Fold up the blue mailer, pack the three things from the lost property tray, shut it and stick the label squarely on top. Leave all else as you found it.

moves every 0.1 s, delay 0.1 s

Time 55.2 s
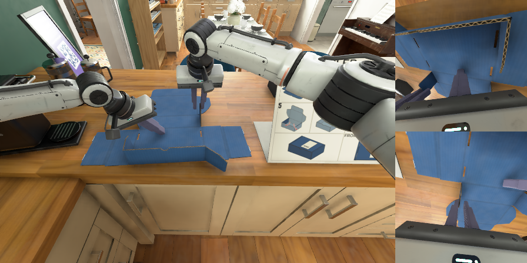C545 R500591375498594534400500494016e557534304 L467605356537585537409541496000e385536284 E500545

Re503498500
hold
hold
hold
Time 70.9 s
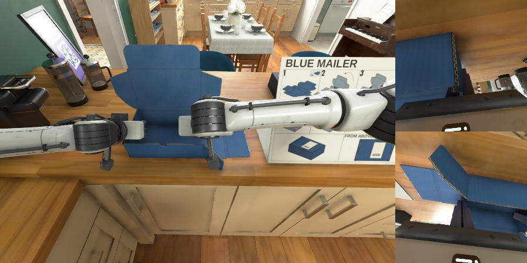C545 R504599351500577564400501499002e578539301 L446602363501561579400500502009e380541278 E500545

L500517500
L500521500
L500524500
L499522501
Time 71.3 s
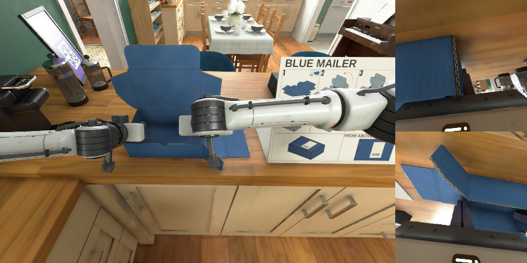C544 R504599351500577564400500500002e578539302 L446603363502559581400500502010e380542278 E500545

L499520501
R499504500
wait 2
R500502502500500500500
hold
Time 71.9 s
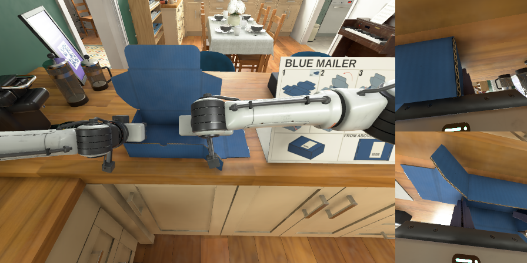C544 R504599351500577564400501500002e578539302 L446603363502560580400499502010e380541279 E500545

hold
hold
R499502503499500500522 L499520501505500499490
hold
hold
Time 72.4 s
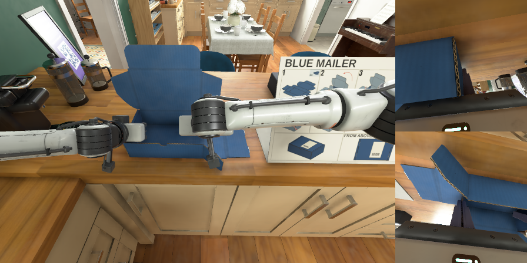C544 R504599351500577564400501500002e578539302 L446603363502559580400499503010e380541279 E500545

hold
hold
hold
R500496499497500500500 L497518501
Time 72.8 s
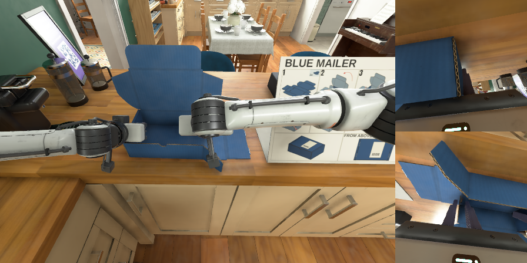C544 R504599351500577564400500500024e578539302 L447603363503559580400499504009e380541278 E500545

R499484493490500501500 L497512500
R498474487486501502500 L497508500
R498472482484501503500 L497507500
R497477476483500503500
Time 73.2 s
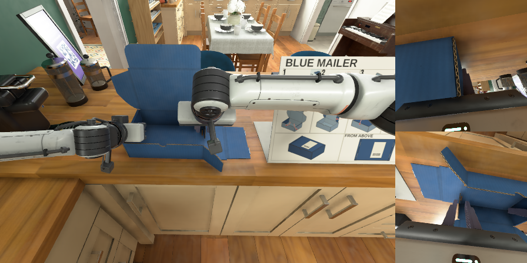C545 R503591346499586552400498500024e579535301 L446603362503559580400500503009e379541277 E500545

R495484470483500504500
R493490465483499505500e503496499
R493493463483499505500e504499499
R493494463483499505500e504500499
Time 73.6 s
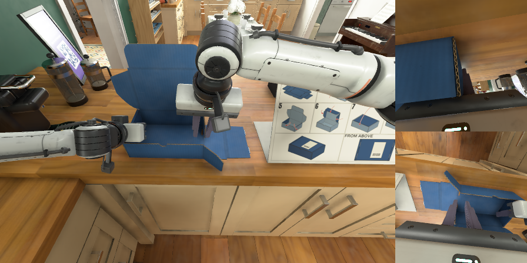C545 R501584332492595529400491501024e580532301 L446603363502559581400500503009e380542277 E500545

R494497464483499505500e504504499
R497505471484499505476
R502522483488499504500
R509534496492500502500
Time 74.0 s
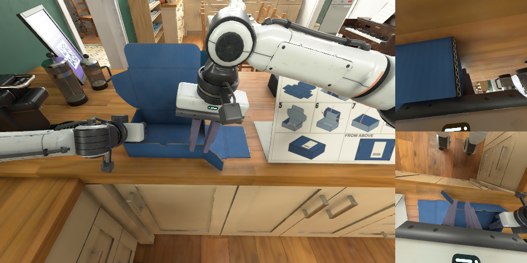C545 R499584318484599506401484502024e581534300 L446603363502559581400500503009e380541277 E500545

R514535506496500501500
R520530512
R529526511
R532520512
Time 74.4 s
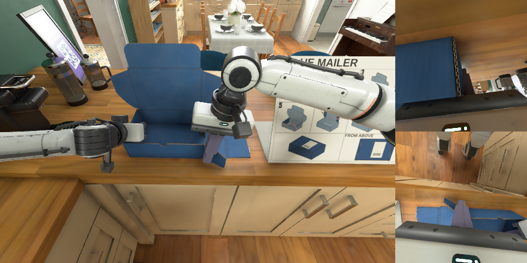C545 R507598320482598501402482503000e588543298 L446603363502559581400500503009e380541277 E500545

R522510520
R511508526
R496502529
R486499526
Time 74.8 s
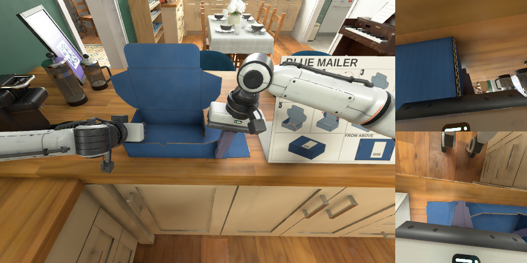C545 R514602329482598500402482503000e593545295 L446603362502559580400500502009e379541277 E500545

R480498524
R476499521
R472499518e470494510
R472500512
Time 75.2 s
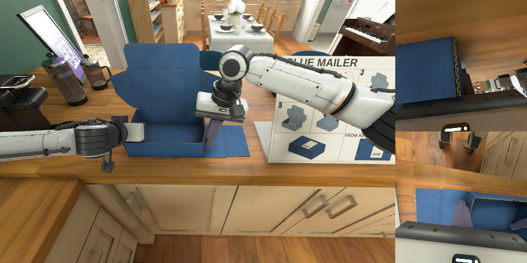C545 R506602339483598500402483503000e583545299 L446603363501559581400500502009e380542278 E500545

R473500500
R475501487
R477501479
R482502479
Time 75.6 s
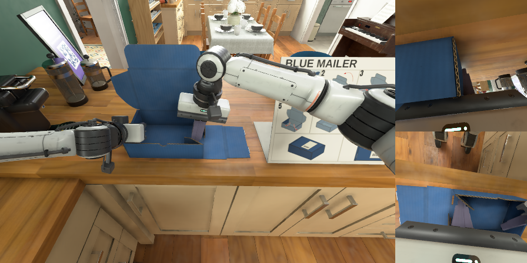C545 R495602337483599501402483503000e573544302 L446603363502559581400500503009e380542277 E500545

R491502488
R503501502
R520500518
R536498524
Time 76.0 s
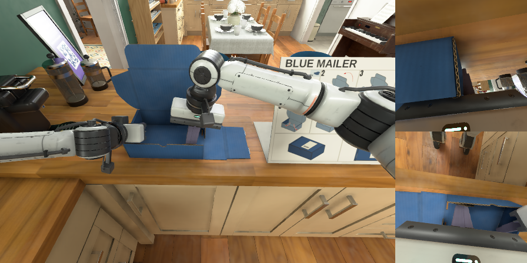C545 R493603334483598501402482502000e572545302 L446603363503559581400500503009e379542277 E500545

R546496510e535495492
R541496498 L498505500
R523497500500500498500 L498499500
R506498506499500496500 L492496499
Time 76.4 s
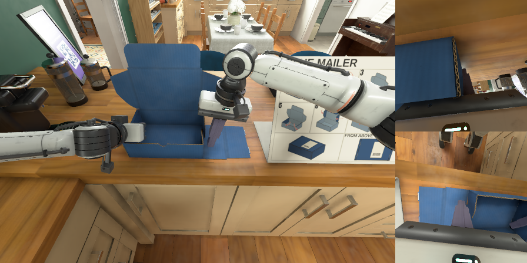C545 R510600338482598501402482503000e585543299 L446603362502559581400500503009e379542277 E500545

R500499509499500495500 L478497496
R500499509500499495500 L465498492
R500499509500500496500 L461499490e478495466
R500499508500500496500 L461500491e480493466
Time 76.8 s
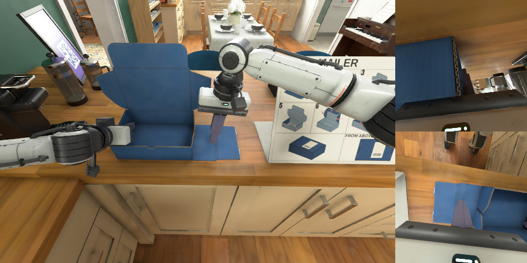C545 R511600341489599500401489502000e582541300 L435601360502556583400500503009e374542269 E500545

R501500508500500496500 L461500492
R501500509500500496500 L461500491
R501498509501500496500 L461500491501499500500
R501498509501500496500 L468502492
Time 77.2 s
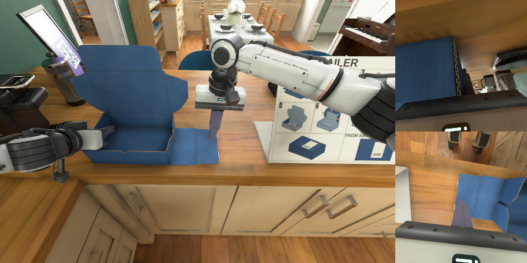C545 R511599345495600500400495502000e576540301 L418601356502556583400500503009e365539253 E500545

R501499509500500496500 L482508496
R502505508500500496500 L494512500
R503516505500500496500 L498512500
R503521501500500496500
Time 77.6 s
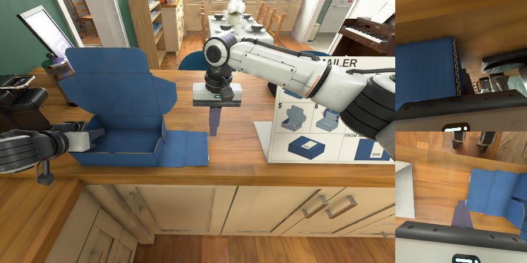C545 R512601348501600500400501502000e571538303 L412603355502559581400500502009e363539247 E500545

R501513500 L498508500
hold
hold
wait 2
R500500500
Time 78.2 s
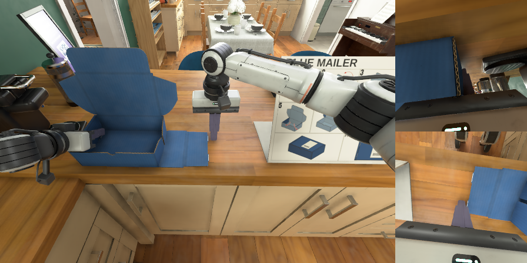C545 R513605348503600500400503502000e570541303 L412603355502559581400500503009e363539247 E500545

R500499500
hold
hold
hold
R498505499
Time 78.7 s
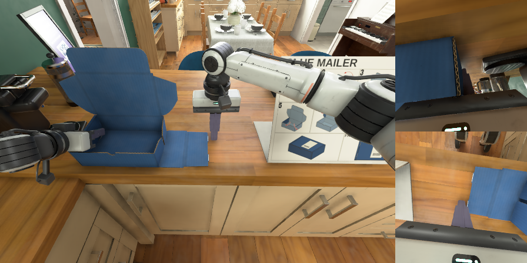C545 R513605348503600500400503502000e570541303 L412603355502559581400500503009e363539247 E500545

R496508498
R490507499500501500500
R486502500
R487499500500500505500
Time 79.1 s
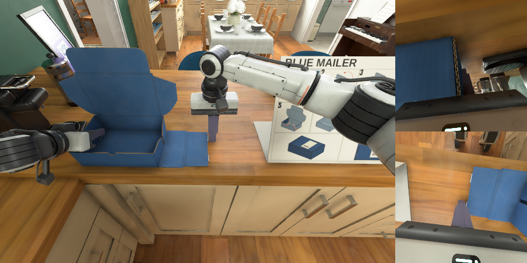C545 R511606348504600500400504503000e569542303 L412603355502559581400500503009e363539248 E500545

R491495501500500511500
R492490500500500516500
R490486499500499519500e530505493
R486482500500499520500e528504492
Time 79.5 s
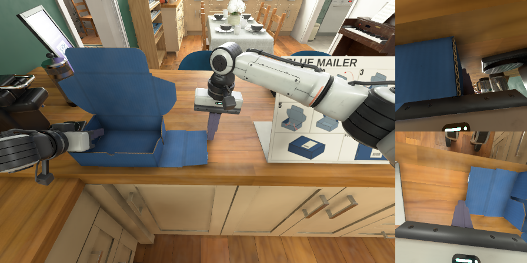C545 R509604348488599500401488504000e574543302 L412603355502559581400500502009e363539247 E500545

R480478500500500520500
R472479500500500518500
R465483500500500516500
R463492500500500512500
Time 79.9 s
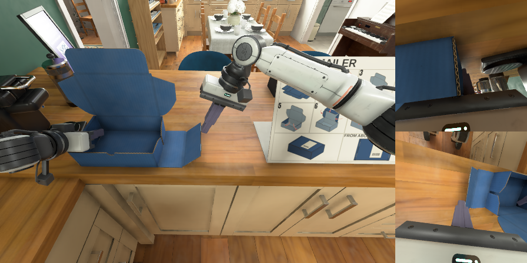C545 R502595348463593501407462503000e583545299 L411603355501559581400499502009e363539247 E500545

R468500501500500508500
R481513501500500505500
R493525501
R500528501
